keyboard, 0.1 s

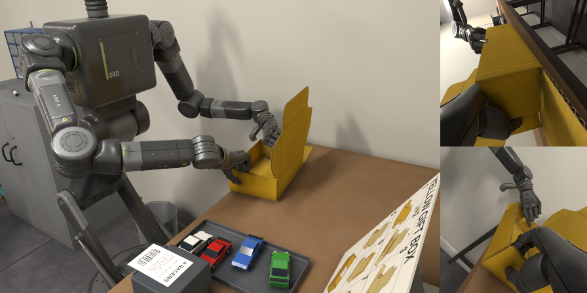R 33 542 942, 32 94 15, 44 -28 86, 13, tips 15 36 122, 24 65 124, 6 64 126, -10 43 56, -21 42 51. L 212 540 1121, 73 42 -54, 54 13 83, 0, tips 16 -42 124, 17 -53 125, 6 -45 63, -10 -43 56, -22 -42 51. Base. Camera 1390, -2 41 91, 100 5 0

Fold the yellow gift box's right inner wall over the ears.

R> x13
